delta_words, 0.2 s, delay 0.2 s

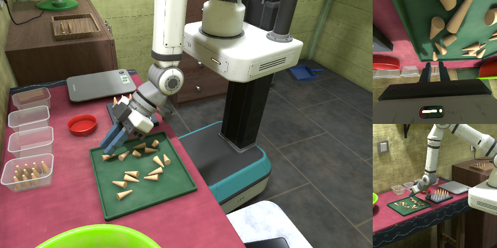R -176 463 484, -62 67 -40, 54 0 -84, 20. Base. Camera 506, 2 62 78, 100 -4 0

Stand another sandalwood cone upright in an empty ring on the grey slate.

R down 4 near 1 tipaway 0 B500500500
